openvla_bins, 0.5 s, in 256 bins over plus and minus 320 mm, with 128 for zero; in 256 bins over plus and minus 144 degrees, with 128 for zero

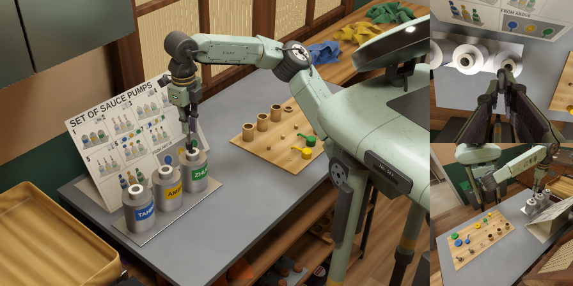R -76 -46 1404, 4 80 60, 56 -51 65, 9. Base. Camera 1042, -3 -80 -60

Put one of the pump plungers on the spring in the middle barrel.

105 148 114 128 128 128 0 128 128 128
